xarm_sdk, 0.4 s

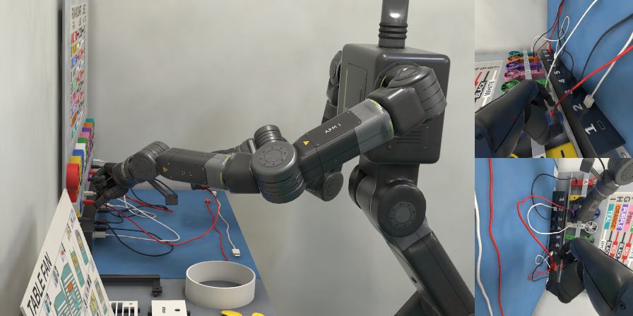R 407 -166 105, 38 -66 -65, 87 50 0, 5, tips 17 33 106, 18 61 108, 7 46 62, -10 43 56, -22 42 51. L 675 -27 98, 76 -4 -64, 6 100 0, 7, tips 18 -31 106, 18 -62 108, 7 -43 73, -10 -41 64, -22 -40 58. Base. Camera 588 1566 601, -15 -96 -23, -99 14 6
right.set_servo_cartesian([407.1, -166.3, 104.8, -179.9, 49.7, 120.0])
right.set_gripper_position(45)
right.move_thumb(16.7, 33.1, 106.1)
right.move_index(17.9, 60.8, 108.3)
right.move_middle(6.7, 45.6, 62.3)
right.move_ring(-10.2, 43.0, 55.9)
right.move_little(-21.8, 42.2, 50.8)
left.set_servo_cartesian([675.4, -27.2, 98.2, 180.0, 49.9, 176.7])
left.set_gripper_position(59)
left.move_thumb(17.8, -31.3, 106.0)
left.move_index(17.8, -62.4, 107.6)
left.move_middle(6.5, -43.5, 73.5)
left.move_ring(-9.9, -41.0, 63.8)
left.move_little(-21.9, -39.9, 58.2)
base.move(0.0, 0.0, 0.0)

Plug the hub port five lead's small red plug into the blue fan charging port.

right.set_servo_cartesian([407.1, -166.4, 104.8, -179.8, 49.7, 120.0])
right.set_gripper_position(0)
right.move_thumb(18.3, 44.0, 100.8)
right.move_index(19.9, 49.6, 102.3)
right.move_middle(6.7, 45.6, 62.4)
right.move_ring(-10.3, 43.0, 55.8)
right.move_little(-21.3, 42.2, 50.9)
left.set_servo_cartesian([675.8, -27.2, 96.1, 180.0, 50.0, 176.7])
left.set_gripper_position(1)
left.move_thumb(17.9, -36.2, 106.0)
left.move_index(18.8, -56.2, 107.7)
left.move_middle(6.5, -43.6, 73.6)
left.move_ring(-9.9, -40.1, 65.9)
left.move_little(-21.0, -39.0, 59.6)
base.move(0.3, 0.0, 0.0)
